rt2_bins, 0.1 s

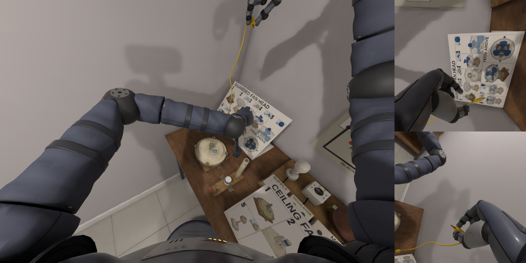R 592 -157 635, 37 11 -92, -7 99 10, 0, tips 15 38 124, 16 60 125, 6 45 63, -11 43 56, -22 42 51. L 560 -175 286, 77 18 -61, -23 97 0, 14, tips 15 -26 124, 15 -68 126, 6 -43 74, -10 -40 66, -21 -39 60. Base. Head 0 50. Camera 127 0 713, 64 0 -77, 0 -100 0

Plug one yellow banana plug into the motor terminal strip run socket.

0 128 128 128 128 128 128 255 128 128 128 128 128 128 128 128 128 128 128 128 128 128 128 128 128 128 128 128 128 217 128 128 128 128 128 128 128 128 128 128 128 128 128 128 128 128 128 128 128 128
